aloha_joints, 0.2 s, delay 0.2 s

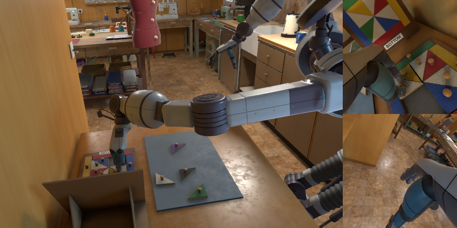R joints 30 142 -34 122 -24 5 154, 560 -546 224, 0 0 -100, 100 0 0, 119, tips 21 -14 152, 30 130 154, 6 130 155. L joints 117 27 -96 57 66 -107 136, 905 325 44, 0 -1 -100, 30 -95 1, 3, tips 21 -40 153, 24 -73 155, 8 -55 88. Torso joints 354. Base. Camera 433 1197 738, 24 -87 -44, -97 -25 -4
[2.034, 0.475, -1.674, 1.000, 1.146, -1.863, 2.381, 0.02, 0.021, -0.040, 0.153, 0.024, -0.073, 0.155, 0.008, -0.055, 0.088, 0.524, 2.476, -0.593, 2.137, -0.415, 0.093, 2.695, 1.00, 0.021, -0.014, 0.152, 0.030, 0.130, 0.154, 0.006, 0.130, 0.155, 0.354, 0.000, 0.000, 0.000]

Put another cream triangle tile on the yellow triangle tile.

[2.032, 0.481, -1.673, 1.005, 1.145, -1.862, 2.383, 0.00, 0.022, -0.043, 0.153, 0.024, -0.070, 0.154, 0.008, -0.055, 0.088, 0.524, 2.477, -0.593, 2.137, -0.415, 0.093, 2.695, 1.00, 0.021, -0.014, 0.152, 0.030, 0.130, 0.154, 0.006, 0.130, 0.155, 0.354, 0.000, 0.000, 0.000]
